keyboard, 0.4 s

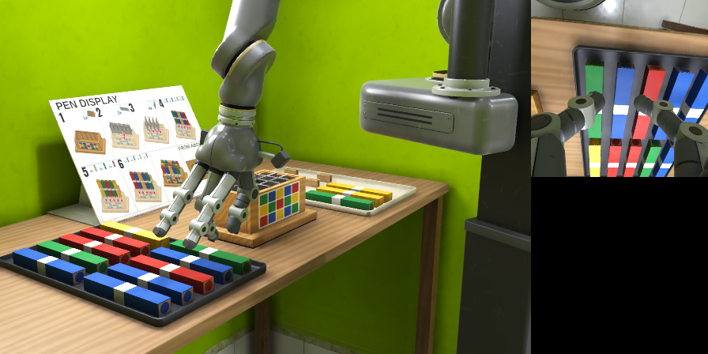R -71 333 1017, -13 99 3, -55 -5 -83, 34, tips 0 -30 176, 30 124 157, 0 28 178, -30 124 158. Base. Camera 433, 0 24 97, 100 0 0

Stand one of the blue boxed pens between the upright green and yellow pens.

> d1 f22 s17 i1 x1
